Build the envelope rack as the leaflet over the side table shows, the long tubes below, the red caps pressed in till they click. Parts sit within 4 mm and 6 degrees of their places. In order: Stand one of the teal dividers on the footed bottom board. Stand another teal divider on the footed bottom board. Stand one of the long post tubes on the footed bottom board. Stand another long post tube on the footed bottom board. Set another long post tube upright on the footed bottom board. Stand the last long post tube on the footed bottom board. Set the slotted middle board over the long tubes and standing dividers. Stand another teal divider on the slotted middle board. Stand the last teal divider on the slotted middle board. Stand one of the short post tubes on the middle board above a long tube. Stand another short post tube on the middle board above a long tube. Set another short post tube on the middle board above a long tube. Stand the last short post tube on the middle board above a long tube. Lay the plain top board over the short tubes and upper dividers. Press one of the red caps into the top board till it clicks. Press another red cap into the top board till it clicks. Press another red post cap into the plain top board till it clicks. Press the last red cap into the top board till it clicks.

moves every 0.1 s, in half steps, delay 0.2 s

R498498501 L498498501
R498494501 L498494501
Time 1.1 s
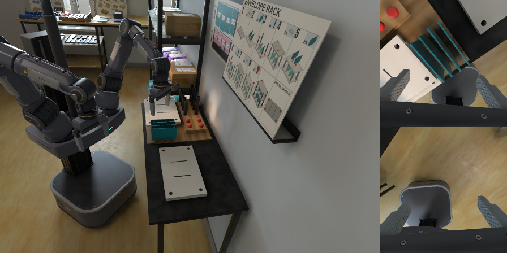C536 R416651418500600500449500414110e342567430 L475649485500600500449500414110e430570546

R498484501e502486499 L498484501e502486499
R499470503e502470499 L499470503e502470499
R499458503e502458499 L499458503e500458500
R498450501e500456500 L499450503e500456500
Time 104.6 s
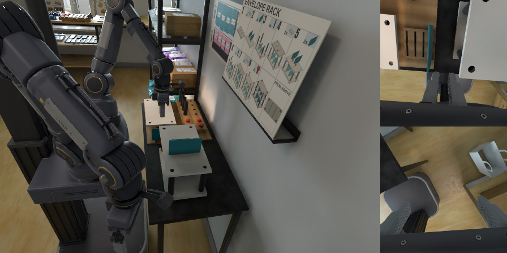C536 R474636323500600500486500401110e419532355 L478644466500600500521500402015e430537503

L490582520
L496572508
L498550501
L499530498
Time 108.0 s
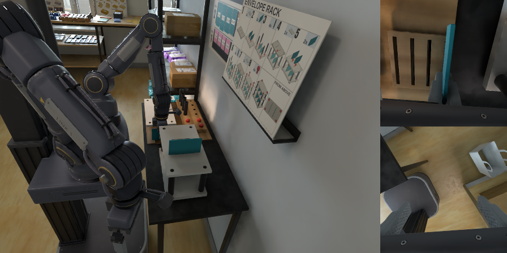C536 R474636323500600500486500401110e419532355 L477686474500600500521500402004e463554498

L498444501
L497420499
L498410501
L498414501
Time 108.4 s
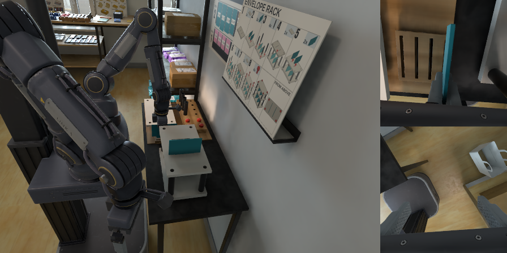C536 R474636323500600500486500401110e419532355 L477675474500600500521500402004e453548503

L498432501500502500500
L498452501
L498470501
hold
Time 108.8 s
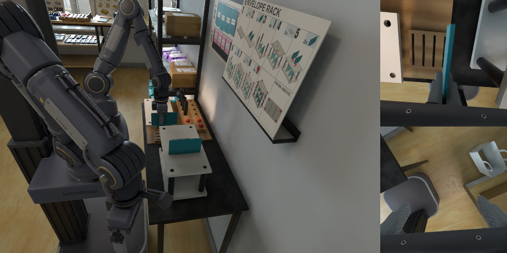C536 R474636323500600500486500401110e419532355 L477660474500600500520500402004e439541506

hold
hold
hold
L499478498
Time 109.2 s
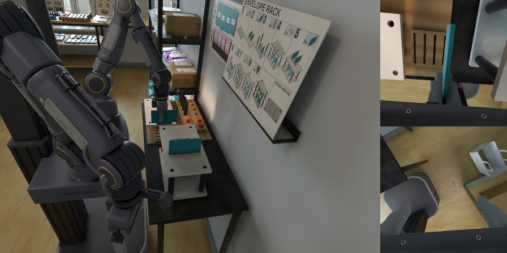C536 R474636323500600500486500401110e419532355 L477658474500600500520500402004e437540506

L502454493
L508430480
L516418465
L523412453
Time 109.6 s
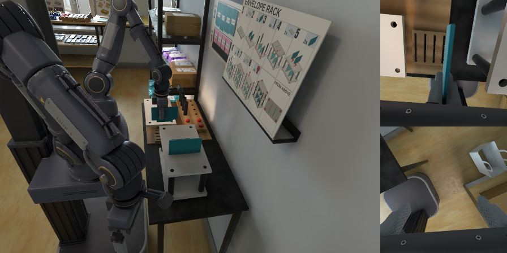C536 R474636323500600500486500401110e419532355 L477652473500600500520500402004e434539506

L526416443
L529438440500498500500
L530462438
L539480424e562514476
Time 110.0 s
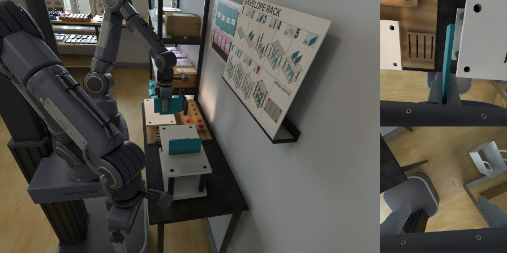C536 R474636323500600500486500401110e419532355 L483634462500600500520500402004e428536504

L543492413
L546498407
L542502415
L533522433
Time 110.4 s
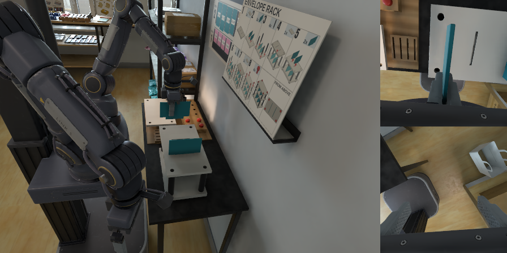C536 R474636323500600500486500401110e419532355 L491630445500600501521501402004e440539498

L523540455
L512542477
L502536493
L497520503
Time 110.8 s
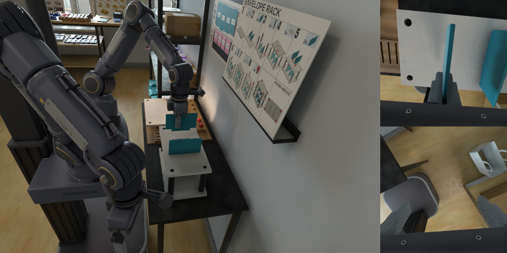C536 R475636323500600500486500401110e419532355 L499637432500600501521501402004e455544487

L497506503
hold
hold
L499514503
L499528503
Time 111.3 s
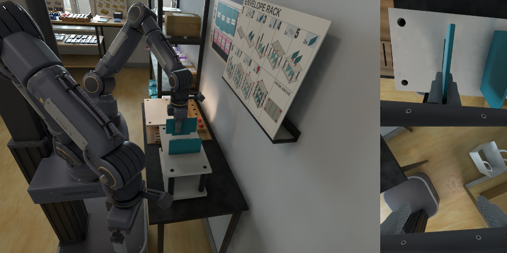C536 R474636323500600500486500401110e419532355 L498640432500600500521500402004e456545487

L499530503
L499526503
L499524503
L496520501
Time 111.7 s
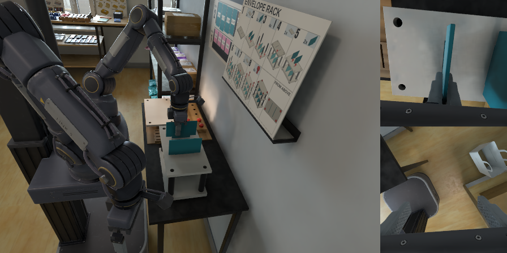C536 R475636323500600500486500401110e419532355 L499645432500600500521500402004e458547485

L496510501
hold
L498500501
hold
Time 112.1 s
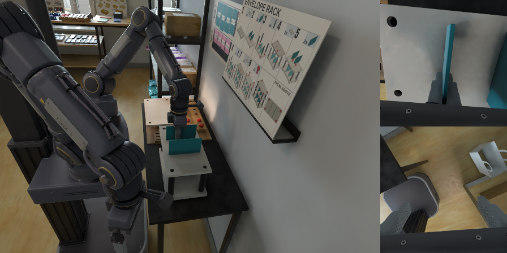C536 R474636323500600500486500401110e419532355 L499649432500600500521500402004e460548485

L498500501500500500537
hold
hold
hold
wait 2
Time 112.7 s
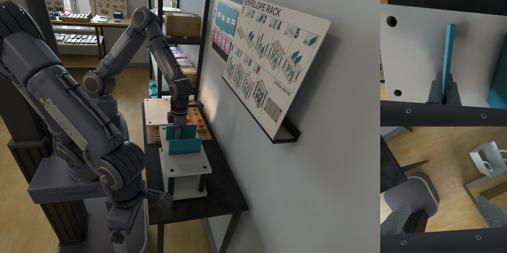C536 R474636323500600500486500401110e419532355 L499649432500600500521500402006e460548485

hold
hold
L499494503
L499478503
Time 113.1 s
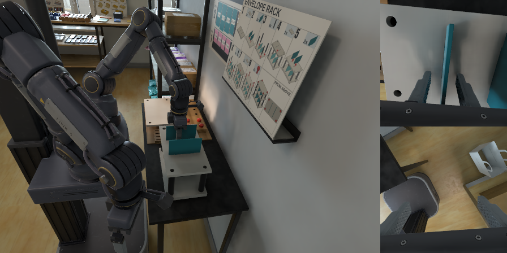C536 R474636323500600500486500401110e419532355 L499649432500600500521500402041e460548485

L498458501
L498432501e474484517
L496416501e468480519
L498412507e466478517
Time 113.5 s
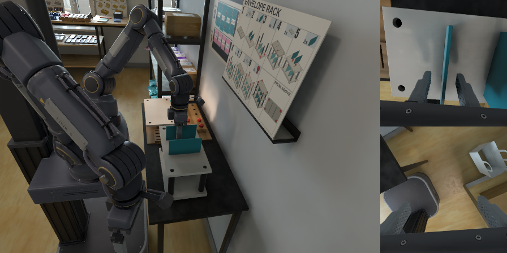C536 R474636323500600500486500401110e419532355 L499641432500600500521500402041e456545487

L498428513e471482516
L500452527
L502480546
L504500570
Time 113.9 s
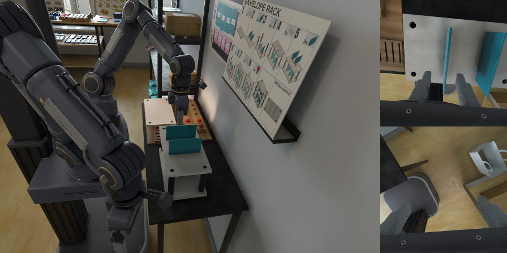C536 R474636323500600500486500401110e419532355 L499626434500600500521500402041e451542489

L506512591
L507524599
L508528603
L508530603
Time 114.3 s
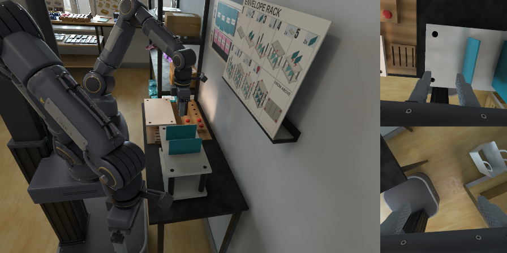C536 R474636323500600500486500401110e419532355 L501628452500600500521500402041e444541499

L506530603
L506530603
L507530601
L507530601
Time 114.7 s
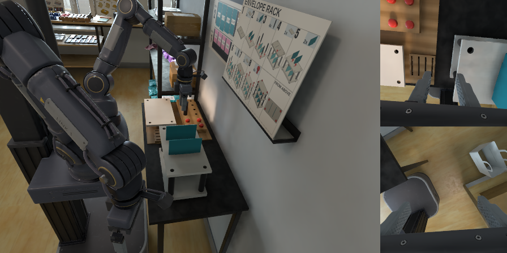C536 R474636323500600500486500401110e419532355 L502634472500600500521500402041e441541505

L508530603e493516536
L508530604
L507530601
L508530603
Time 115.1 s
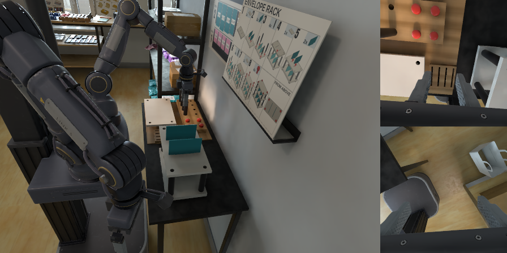C536 R474636323500600500486500401110e419532355 L505642496500600500521500402041e439545514

L508530603
L508530603
L507530599
L505534587
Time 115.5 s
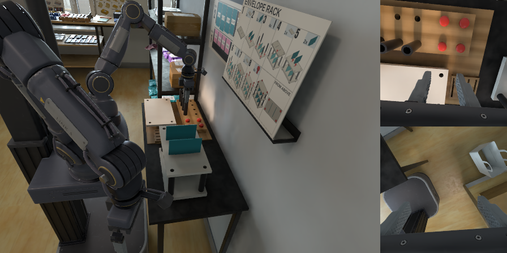C536 R474636323500600500486500401110e419532355 L507647515500600500521500402041e439548518

L504536566
L501534544
L500528519
L500516506
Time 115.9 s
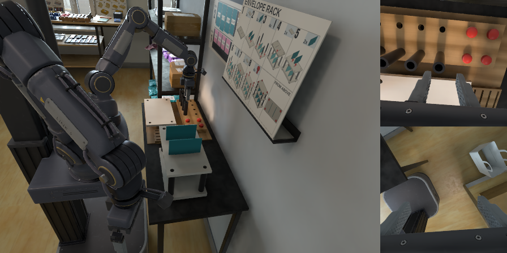C536 R474636323500600500486500401110e419532355 L508656533500600500521500402041e443555525

hold
hold
hold
hold
L497514499
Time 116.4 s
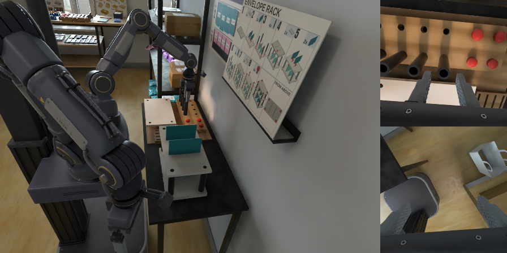C536 R474636323500600500486500401110e419532355 L508658534500600500521500402041e444556526

L497530499
L498548501
L498558501499500498500
L497560499
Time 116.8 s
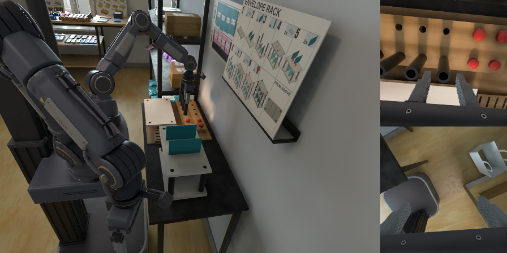C536 R474636323500600500486500401110e419532355 L508664534500600500521500402041e446559527

L497554499e518530515
L498542501
L498528501
L497512499
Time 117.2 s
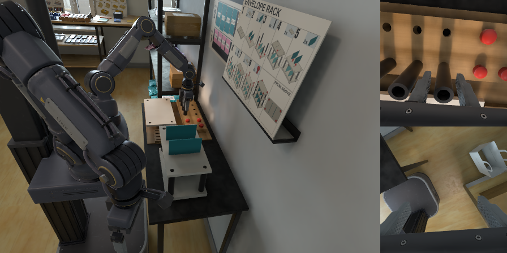C536 R474636323500600500486500401110e419532355 L508675534500600500521500402041e449563529

L497504499
hold
hold
L497498499500500500460
hold
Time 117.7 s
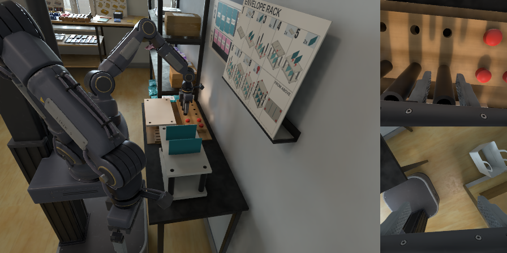C536 R474636323500600500486500401110e419532355 L508678534500600500521500402041e451566530

hold
L500498500
hold
hold
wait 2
